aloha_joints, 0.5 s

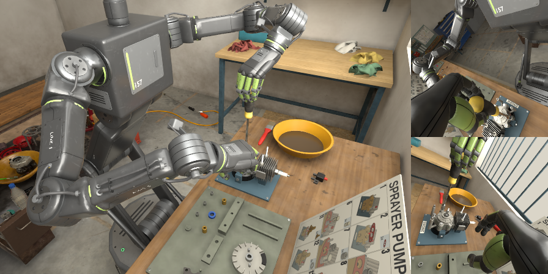R joints 44 46 -33 103 92 -69 -21, 477 -140 1013, -3 33 -95, 49 83 27, 46, tips 15 16 124, 23 77 125, 6 77 125, -10 40 66, -21 39 59. L joints 98 34 -83 90 129 -85 -63, 422 73 1110, 0 0 -100, 52 86 0, 23, tips 14 -27 124, 20 -65 125, 4 -66 126, -13 -60 121, -28 -62 109. Torso joints 450. Base. Camera 651 -596 1476, -40 70 -60, 87 48 -2
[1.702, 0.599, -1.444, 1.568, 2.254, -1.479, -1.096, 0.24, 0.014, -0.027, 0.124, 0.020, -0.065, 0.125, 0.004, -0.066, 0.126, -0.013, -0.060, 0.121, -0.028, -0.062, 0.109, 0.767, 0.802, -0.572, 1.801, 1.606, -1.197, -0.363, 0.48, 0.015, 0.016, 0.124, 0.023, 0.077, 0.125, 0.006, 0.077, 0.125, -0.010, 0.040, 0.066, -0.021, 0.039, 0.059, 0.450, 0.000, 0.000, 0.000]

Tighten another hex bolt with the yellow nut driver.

[1.663, 0.379, -1.406, 1.319, 2.268, -1.904, -1.652, 0.09, 0.017, -0.063, 0.108, 0.020, -0.040, 0.115, 0.004, -0.053, 0.120, -0.013, -0.061, 0.122, -0.028, -0.062, 0.109, 0.765, 0.802, -0.572, 1.802, 1.605, -1.195, -0.364, 0.48, 0.015, 0.016, 0.124, 0.023, 0.077, 0.125, 0.006, 0.077, 0.125, -0.010, 0.040, 0.066, -0.021, 0.039, 0.059, 0.451, 0.000, 0.000, 0.000]
